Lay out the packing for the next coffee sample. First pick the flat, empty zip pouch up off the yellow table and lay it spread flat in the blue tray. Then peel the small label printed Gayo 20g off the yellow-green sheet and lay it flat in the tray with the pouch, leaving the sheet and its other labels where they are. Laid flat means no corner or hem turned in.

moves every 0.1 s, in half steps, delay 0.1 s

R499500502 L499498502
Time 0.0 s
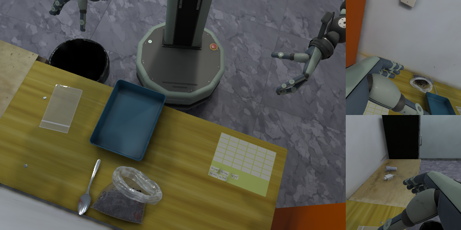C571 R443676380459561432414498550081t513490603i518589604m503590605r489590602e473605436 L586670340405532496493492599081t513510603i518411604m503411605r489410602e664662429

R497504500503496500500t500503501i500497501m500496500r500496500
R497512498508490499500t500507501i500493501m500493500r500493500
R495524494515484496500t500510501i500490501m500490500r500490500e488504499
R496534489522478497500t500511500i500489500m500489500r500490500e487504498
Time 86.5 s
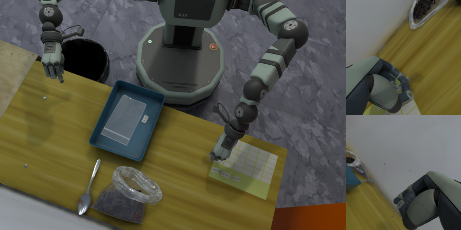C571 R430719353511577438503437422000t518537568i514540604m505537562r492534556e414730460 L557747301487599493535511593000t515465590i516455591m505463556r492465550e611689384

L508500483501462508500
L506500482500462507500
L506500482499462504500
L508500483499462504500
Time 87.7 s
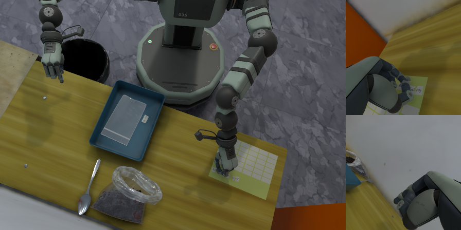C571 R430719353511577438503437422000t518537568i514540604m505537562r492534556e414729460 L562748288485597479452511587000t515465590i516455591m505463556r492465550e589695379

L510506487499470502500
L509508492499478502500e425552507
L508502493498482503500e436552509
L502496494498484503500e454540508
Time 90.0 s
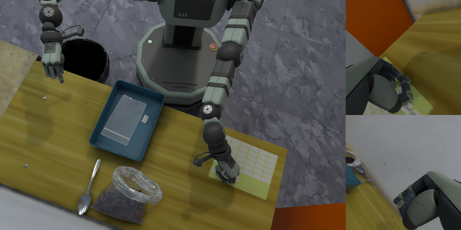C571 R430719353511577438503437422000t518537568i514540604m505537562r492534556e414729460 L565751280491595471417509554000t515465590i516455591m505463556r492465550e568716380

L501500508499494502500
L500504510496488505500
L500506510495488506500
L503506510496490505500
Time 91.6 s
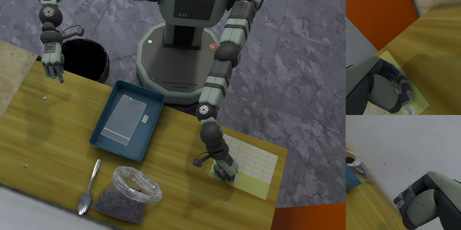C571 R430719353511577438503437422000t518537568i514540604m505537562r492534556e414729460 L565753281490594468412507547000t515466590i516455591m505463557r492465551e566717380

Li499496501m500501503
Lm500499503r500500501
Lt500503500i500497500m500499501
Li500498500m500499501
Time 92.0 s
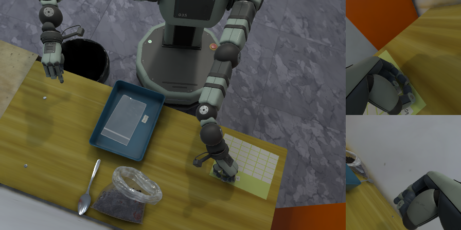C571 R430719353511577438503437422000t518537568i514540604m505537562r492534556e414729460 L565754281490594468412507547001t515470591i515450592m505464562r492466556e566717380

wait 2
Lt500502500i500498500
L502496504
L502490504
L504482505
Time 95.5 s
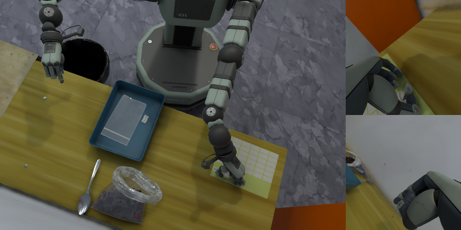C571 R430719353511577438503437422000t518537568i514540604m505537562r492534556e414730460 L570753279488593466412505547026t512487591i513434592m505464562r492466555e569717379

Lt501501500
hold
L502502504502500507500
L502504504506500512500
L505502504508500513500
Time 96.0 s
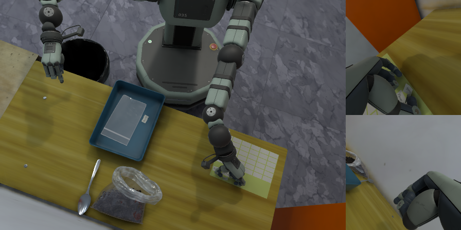C571 R430719353511577438503437422000t518537568i514540604m505537562r492534556e414730460 L570753279486593467412504547028t513489591i513433592m505464562r492466555e570717379

L504502505506500512500e510488497
L504500505504500508500
L501502506
L502502504502500501500
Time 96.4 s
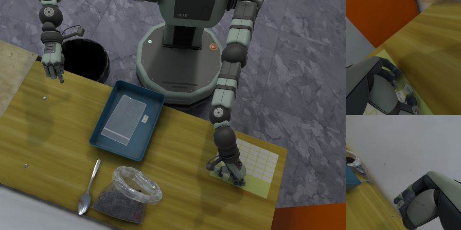C571 R430719353511577438503437422000t518537568i514540604m505537562r492534556e414730460 L570753279479593471412495547028t513489591i513433592m505464562r492466555e572715378

Li500499500
hold
Li500499500
Li500499500
Lt500501500i500498500
L499500504499496502500t500503501i500496501
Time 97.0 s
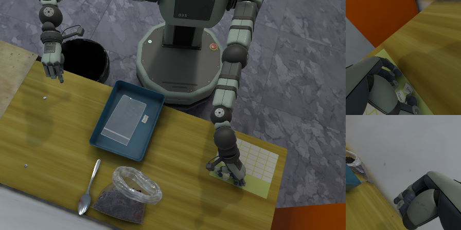C571 R430719353511577438503437422000t518537568i514540604m505537562r492534556e414730460 L570753279478593471412494547028t513489591i513433591m505464562r492466555e572716378

L496500505498492503500t500501500i499497500
L496498505496492502500t500504503i499494504
L498498506496492502500i499493505e492492504
hold
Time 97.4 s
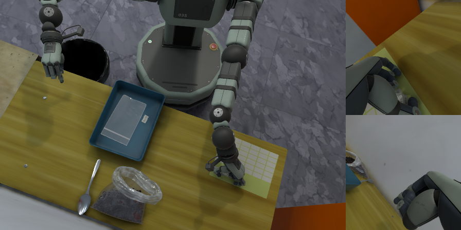C571 R430719353511577438503437422000t518537568i514540604m505537562r492534556e414730460 L569753279479593469410494543031t513491592i513430591m505464562r492466555e572716378

Li499494504
L503506502
hold
Li500494501
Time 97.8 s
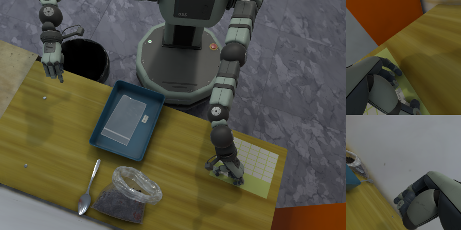C571 R430718353511577438503437422000t518537568i514540604m505537562r492534556e414729460 L568752280479592467409494541035t513494594i512428596m505464562r492466555e571715379

L503508502
L505500504
L505490506t500499499i500498499
L506476509502500501500t500496496i500504495
L503466512
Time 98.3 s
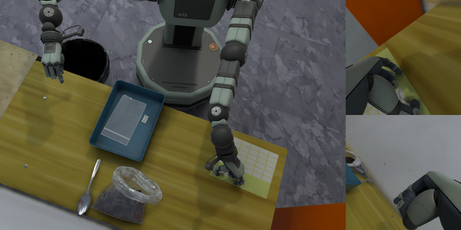C571 R430719353511578438503437422000t518537568i514540604m505537562r492534556e414729460 L569752280479592468409494541037t513494594i513424597m505464562r492466555e570713379

L502476511t500497498i500506497e491462508
L501490508t500496499i500504500e494466508
Lt500499500i500501500e495476506
Li500501500e499482504
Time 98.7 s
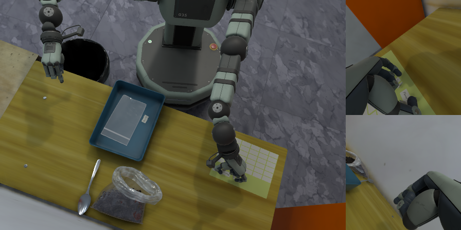C571 R430719353511577438503437422000t518537568i514540604m505537562r492534556e414730460 L569747281479592468409494541029t513489591i513432592m505464562r492466555e569706380

Lt500501500i500500499
hold
hold
hold
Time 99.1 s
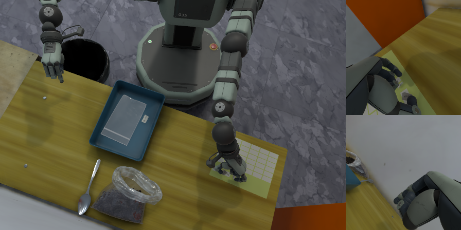C571 R430718353511577438503437422000t518537568i514540604m505537562r492534556e414729460 L569747281479592468409494541028t513489591i513433591m505464562r492466555e569703381

Le508502496
Le512506494
Le520510490
Le530518487
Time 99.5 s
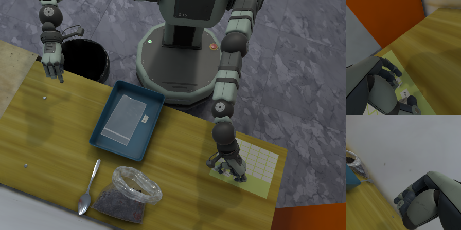C571 R430719353511577438503437422000t518537568i514540604m505537562r492534556e414729460 L569747281479592468409494541028t513489590i513432591m505464562r492466555e569703381

Le538526483
L506502515t500499500i500502500e538528483
L502488514502506497500t501495500i501505500e523508492
L502478521505512494500e506486502
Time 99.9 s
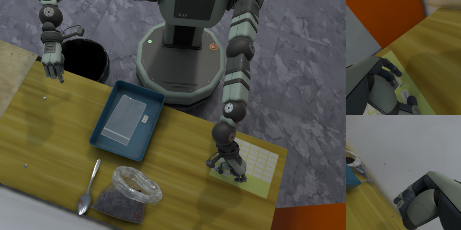C571 R430719353511577438503437422000t518537568i514540604m505537562r492534556e414729460 L569747281479592468409494541028t513489590i513433591m505464562r492466555e575707378

L500476520507520490500i500505500
L498488516512528487500t500498500i500505500
L500494510515532484500
L500496510513532482500t500499500
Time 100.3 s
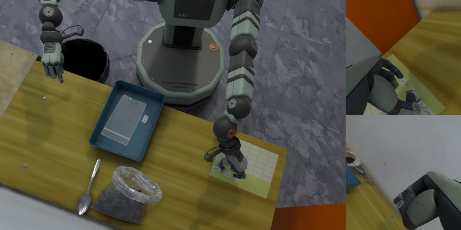C571 R430719353511577438503437422000t518537568i514540604m505537562r492534556e414730460 L568744284482595476415498553020t514484591i514439591m505464562r492466555e576704379

L499496512512534484500t500498500
L496496512512534484500t500497500i500501500
L499498512512532484500t500499500i500502500
L500500510513532482500t500496499i501506499m500500498r500500498
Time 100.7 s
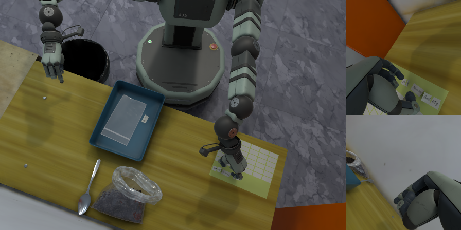C571 R430719353511577438503437422000t518537568i514540604m505537562r492534556e414730460 L568743286490599489431501572016t514482591i514441591m505464562r492466555e578704378

L500500507513532482500t500498500i500500501m500499500r500499500
L497500508512532484500i500499500m500500501r500500501
L497500508510532483500m500500501r500500501
L498500506508532479500i500499500
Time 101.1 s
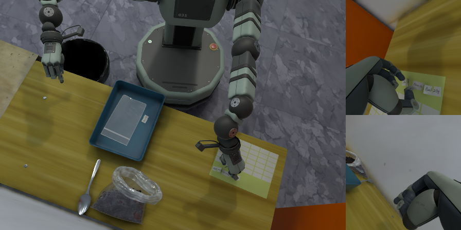C571 R430719353511577438503437422000t518537568i514540604m505537562r492534556e414730460 L567743288502600499449501586013t514479590i514443592m505463562r492466555e578704378

L498502506505530476500e485498504
L496502505502530477500
L496502505501530476500
L498504503502530474500
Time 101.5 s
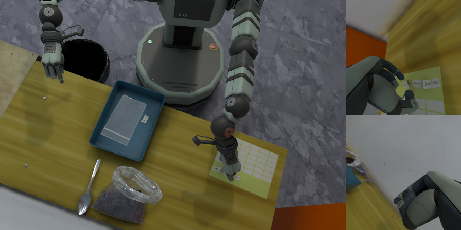C571 R430719353511577438503437422000t518537568i514540604m505537562r492534556e414730460 L567744288518598502470504595013t514479591i514442592m505463562r492466556e576704379

L499506502502528474500e493508500
L497506500499528474500e486504502
L497504500499530474500e488502503
L498504503501530476500e489502502
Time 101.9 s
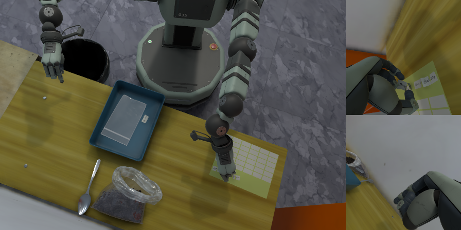C571 R430718353511577438503437422000t518537568i514540604m505537562r492534556e414729460 L567745288537593497492506599013t514479591i514442592m505463562r492466556e575706379

L499504502501528476500e492504501
L499506502500526477500e494504501
L499504502500522480500
L502502504501516486500e504500498
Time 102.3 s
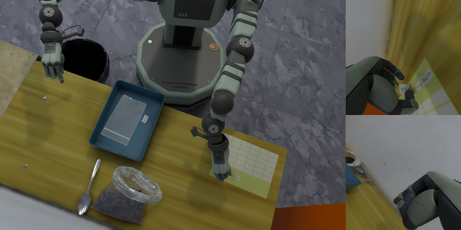C571 R430719353511577438503437422000t518537568i514540604m505537562r492534556e414730460 L566746287552585488515505599013t514479591i514442592m505463562r492466556e574706379

L503500502500510493500
hold
hold
hold
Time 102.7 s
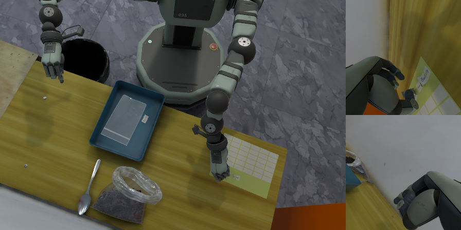C571 R430719353511577438503437422000t518537568i514540604m505537562r492534556e414730460 L566746287557581484523503597013t514479591i514442592m505463562r492466556e575706379

hold
hold
hold
hold
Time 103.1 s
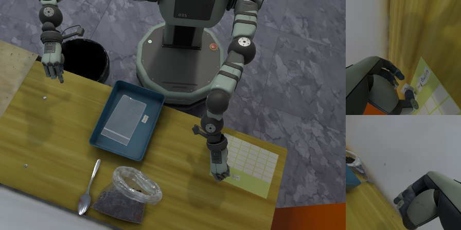C571 R430719353511577438503437422000t518537568i514540604m505537562r492534556e414730460 L566746287557581484523503597013t514479591i514442592m505463562r492466556e575706379

hold
hold
hold
hold
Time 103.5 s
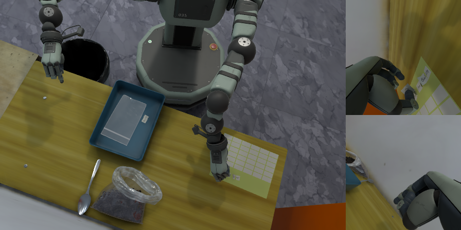C571 R430719353511577438503437422000t518537568i514540604m505537562r492534556e414730460 L566746287557581484523503597013t514479591i514442592m505463562r492466556e575706379

hold
hold
hold
L503498502499494504500t501497500i500503500
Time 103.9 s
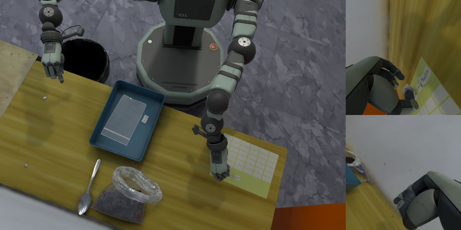C571 R430719353511577438503437422000t518537568i514540604m505537562r492534556e414730460 L566746287557581484523503597013t514479591i514442592m505463562r492466556e575706379

L504496501499488512500t501496499i501504499
L504496501500480517500t500499500i500501500
L508498499500474520500t500500499i500502500
L509502502502472521500t500496498i500505498m500500498r500500498
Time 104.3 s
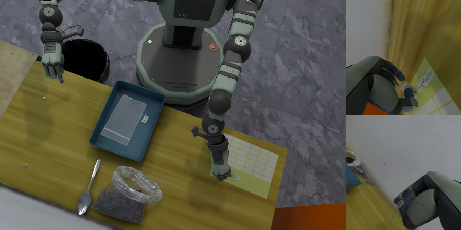C571 R430719353511577438503437422000t518537568i514540604m505537562r492534556e414730460 L566745286552585488514506599009t514476590i515445591m505464562r492466556e570706380

L511496498499472522500t500499500i500501500m499500500r499500500
L508494499498472523500t500498500i500503499m500500499r500500499
L506494499499472524500t500501501i499498501m500500501r500500501
L506496499499472524500t500501501i500498501
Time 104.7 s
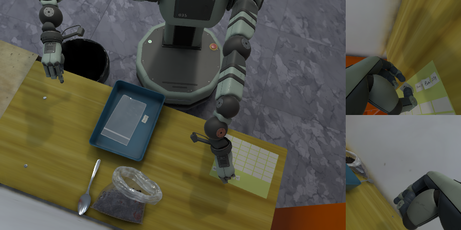C571 R430719353511577438503437422000t518537568i514540604m505537562r492534556e414730460 L567745286539592497493506600007t514475590i515447591m505464561r491466555e572706380

L507498498498472523500
L508498496498474523500
L507498498499476522500
L508500499494474521500e494522495
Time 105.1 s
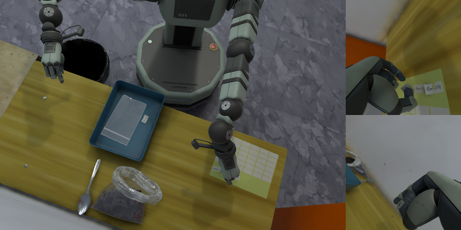C571 R430719353511577438503437422000t518537568i514540604m505537562r492534556e414730460 L568745285522597503472504596008t514475591i515446592m505464562r492466555e575708378

L507502498491472518500e482500507
L506502499487470518500
L508500499485470516500
L508504499485470516500
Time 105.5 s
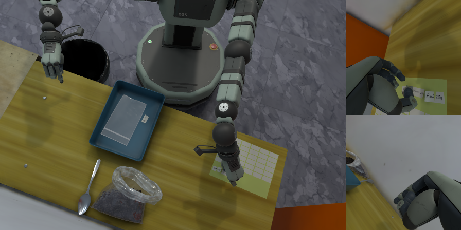C571 R430718353511577438503437422000t518537568i514540604m505537562r492534556e414729461 L568745283507600500453503588008t514476591i515445592m505464562r492466555e572708379

L506504495485470516500
L506504495487470518500e504510501
L508504496487470518500e503510500
L507502498487472518500e501512498
